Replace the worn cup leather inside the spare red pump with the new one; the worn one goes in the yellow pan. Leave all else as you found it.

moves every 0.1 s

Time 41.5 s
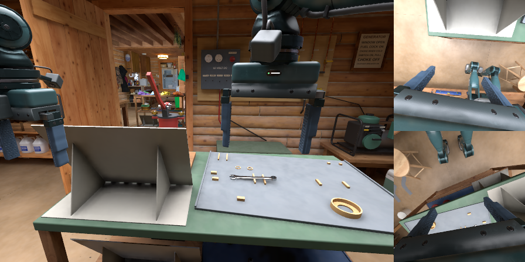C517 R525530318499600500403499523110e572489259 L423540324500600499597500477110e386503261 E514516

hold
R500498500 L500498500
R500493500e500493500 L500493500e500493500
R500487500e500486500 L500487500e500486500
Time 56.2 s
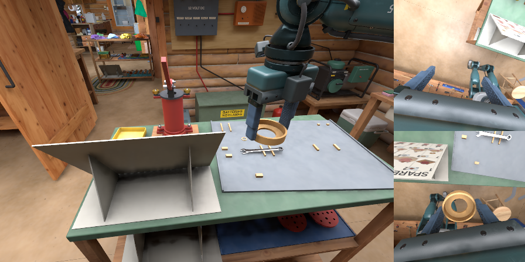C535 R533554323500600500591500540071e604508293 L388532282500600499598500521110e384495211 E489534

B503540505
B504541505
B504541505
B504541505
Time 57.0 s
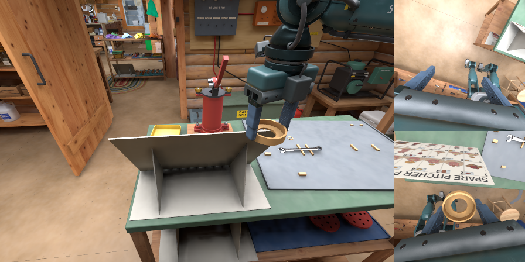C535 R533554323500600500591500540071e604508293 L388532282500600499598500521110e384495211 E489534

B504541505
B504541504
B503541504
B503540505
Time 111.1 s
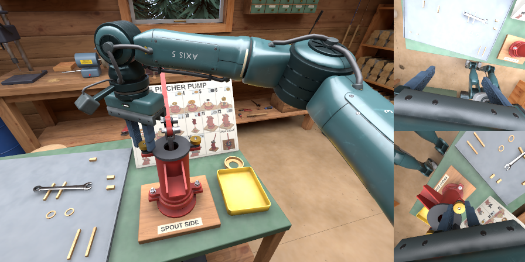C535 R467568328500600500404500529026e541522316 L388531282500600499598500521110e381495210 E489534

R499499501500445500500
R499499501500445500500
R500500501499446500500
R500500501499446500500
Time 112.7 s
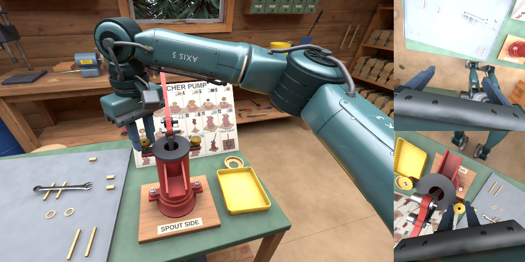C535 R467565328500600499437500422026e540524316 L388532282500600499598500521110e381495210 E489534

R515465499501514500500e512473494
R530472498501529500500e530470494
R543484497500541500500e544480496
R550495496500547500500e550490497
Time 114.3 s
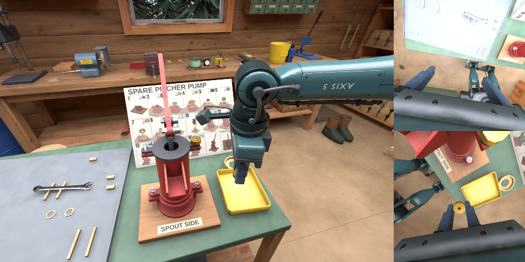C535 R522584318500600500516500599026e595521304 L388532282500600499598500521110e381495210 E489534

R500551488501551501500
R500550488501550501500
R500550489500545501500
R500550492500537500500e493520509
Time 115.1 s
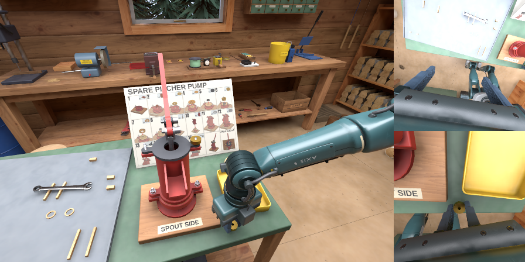C535 R522625311500600499588500548026e590538311 L388532282500600499598500521110e381495210 E489534

R500509500
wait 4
R500500500
hold
hold
hold
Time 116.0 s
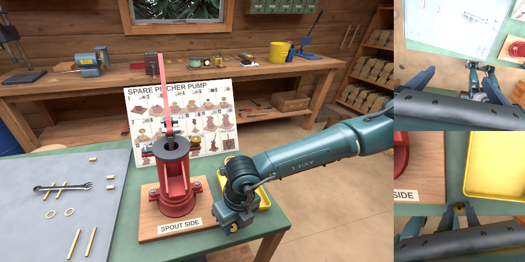C535 R522627311500600500588500548026e590539311 L388532282500600499598500521110e381495210 E489534

R500500500500500500510
R500500500500500500506
hold
hold
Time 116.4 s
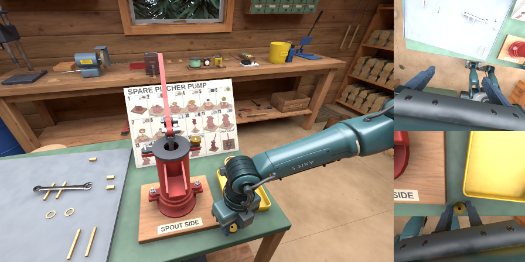C535 R522627311500600500588500548032e590539311 L388532282500600499598500521110e381495210 E489534

R500494500
R500479500
R500463501
R501453503
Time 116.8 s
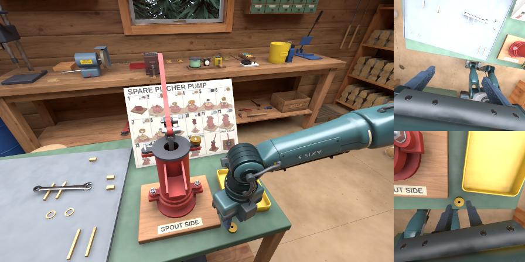C535 R522616311500600500588500548032e592536310 L388532282500600499598500521110e382495210 E489534

R500449506500505500500e509474491
R500448509500518500500e505473491
R500447512500532500500
R500447513500543500500
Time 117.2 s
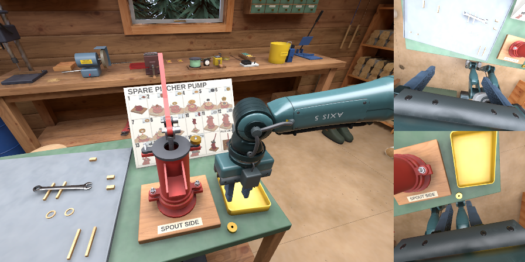C535 R522593316500600500599500517032e595525306 L388531282500600499598500521110e382495210 E489534

R499448513500548500500
R499448513500549500500e497474492
R497449514500549500500e493472493
R493450515500550500500e488472495
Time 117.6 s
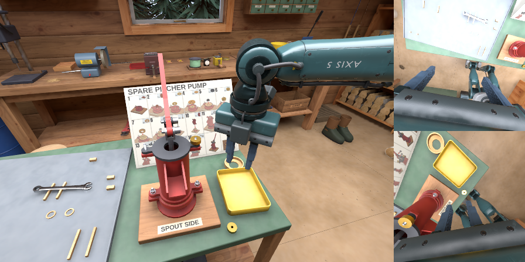C535 R521574321500600500589500455032e594514302 L388532282500600499598500521110e381495210 E489534

R485455517500547500500
R473465519500541500500
R461477521500532500500
R454490520500517499500
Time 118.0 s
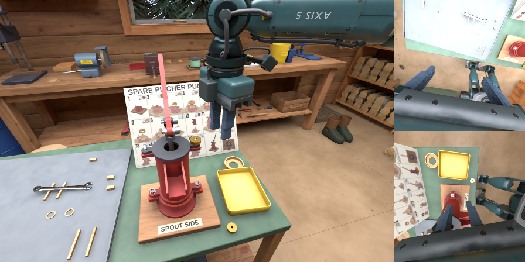C535 R508558330500600500544500410032e582505304 L388532282500600499598500521110e381495210 E489534

R457501517
R470512512
R484516507501499501500
R495511503
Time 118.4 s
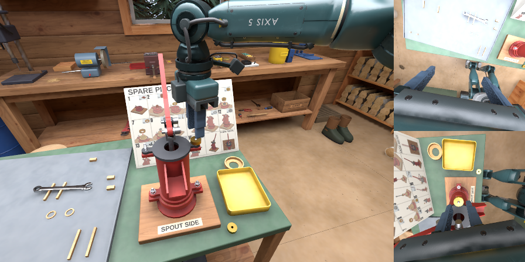C535 R497562334500600500543500410032e567505309 L388532282500600499598500521110e381495210 E489534

hold
hold
hold
hold
R500508500
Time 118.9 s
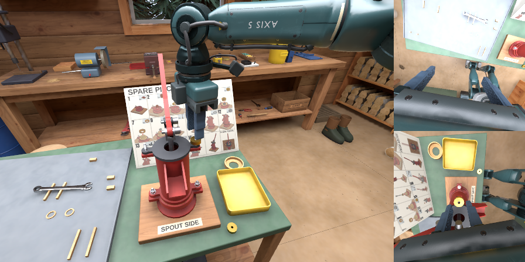C535 R497562334500600500544500410032e568505309 L388532282500600499598500521110e381495210 E489534

R500517501
R500519501
R500514501
R500507500
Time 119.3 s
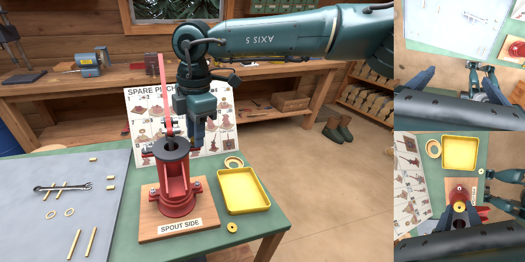C535 R497569334500600500544500410032e568508310 L388532282500600499598500521110e381495210 E489534

hold
R501500500
hold
R500500500
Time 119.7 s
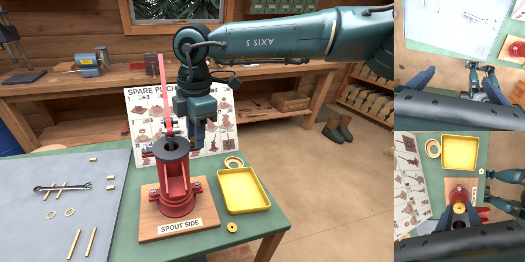C535 R497570334500600500544500410032e568508310 L388532282500600499598500521110e381495210 E489534

hold
R500500500500500500486
R500500500
hold
hold
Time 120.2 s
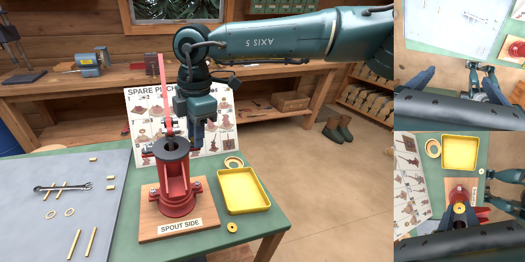C535 R497569334500600500544500410025e568508310 L388532282500600499598500521110e381495210 E489534

R500500500500496500500
R500500500500478500500
R500500500499458500500
R500500500499448500500e501508503
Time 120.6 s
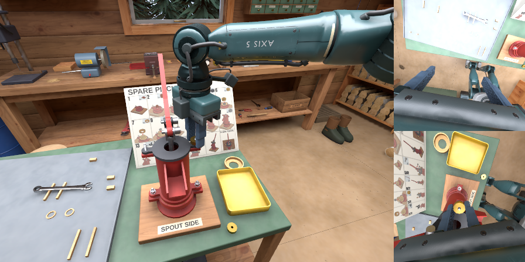C535 R497569334500600500562500422025e568510311 L388532282500600499598500521110e381495210 E489534

R500500500499446500500
R500500500500446499500
R500500501500446499500
R500500501499445500500
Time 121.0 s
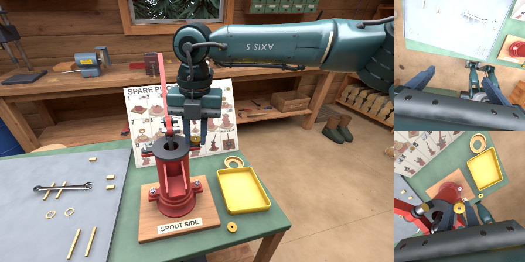C535 R497569334500600500600500500025e569514313 L388531282500600499598500521110e381495210 E489534

R500500501499445500500
R500500501500446500500e500507503
R499500501500446500500
R499500501500446500500
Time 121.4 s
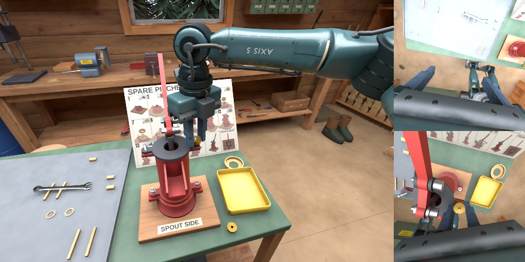C535 R497569334500600500569500572025e569518314 L388532282500600499598500521110e381495210 E489534

R499500501500446500500
R499500500499445500500
R499500500499445499500e499503501
R499500500499446500500
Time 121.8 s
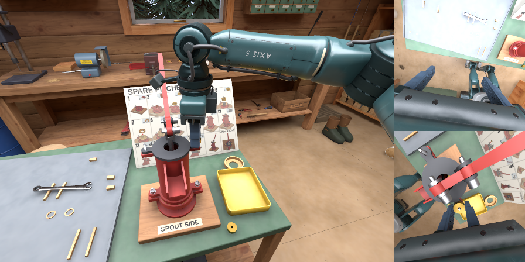C535 R497569334500600500507500600025e569521315 L388532282500600499598500521110e381495210 E489534

R499500500499446500500
R499500500499445500500
R499500500499445500500
R499500500499446500500
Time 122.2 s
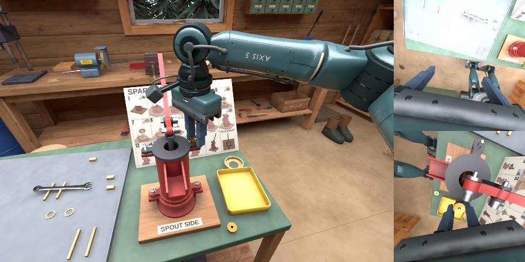C535 R497569335500600500426500567025e569524316 L388531282500600499598500521110e381495210 E489534

R499500500499446500500
R500500500499446499500e499503501
R500500500499445499500
R500500500499445499500
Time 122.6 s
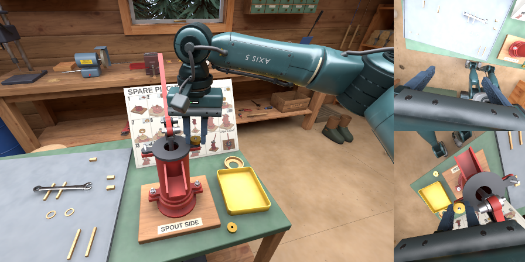C535 R497569335500600500400500504025e569526316 L388532282500600499598500521110e381495210 E489534

R500500500499445499500
R500500500499446499500
R500499500500450499500
R500500500500468500500
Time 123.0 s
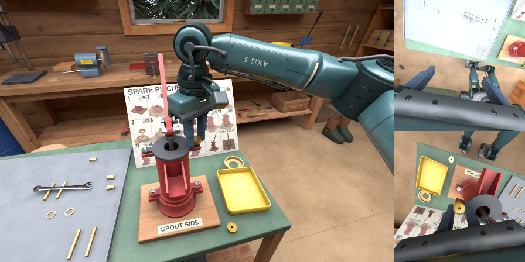C535 R497569334500600500434500425025e569529317 L388532282500600499598500521110e381495210 E489534

R500500500500488500500
hold
hold
R500500500500500500510
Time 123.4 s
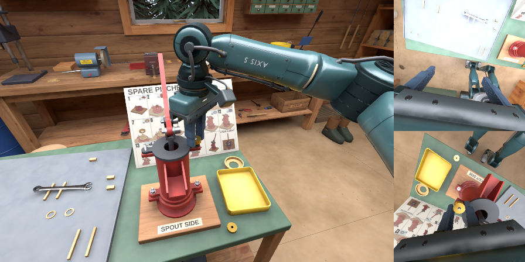C535 R497569334500600500442500418025e568529317 L388532282500600499598500521110e381495210 E489534

R500500500500500500507
hold
hold
R500500500500512500500
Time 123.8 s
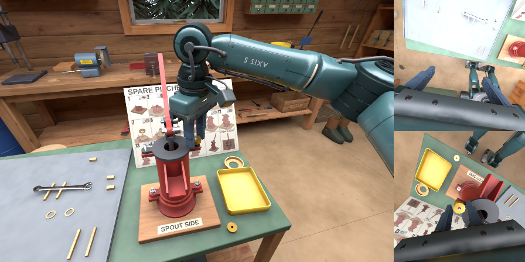C535 R497569334500600500442500418032e568529317 L388532282500600499598500521110e381495210 E489534

R500500500500535500500e502493498
R500500500501551500500
R500499500501556500500
R500500500500556500500
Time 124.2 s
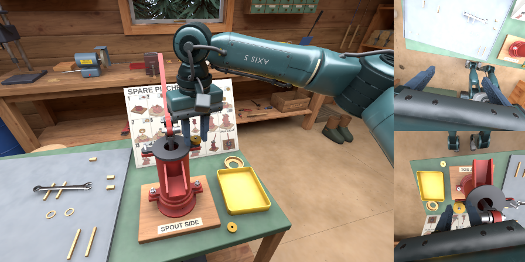C535 R497569334500600500409500459032e569526317 L388531282500600499598500521110e382495210 E489534

R500500500500556501500
R500500500501557501500
R500500500501557500500
R500500500500556500500e500491498
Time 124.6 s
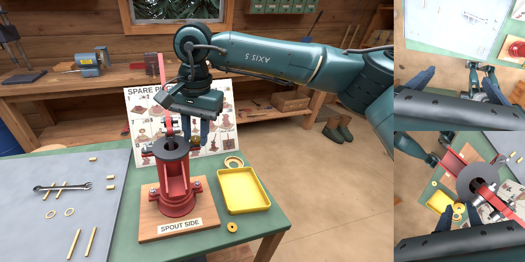C535 R497569335500600500413500550032e569525316 L388531282500600499598500521110e381495210 E489534

R500500500500556500500
R500500500501557500500
R500500499501557500500
R500500500501556501500
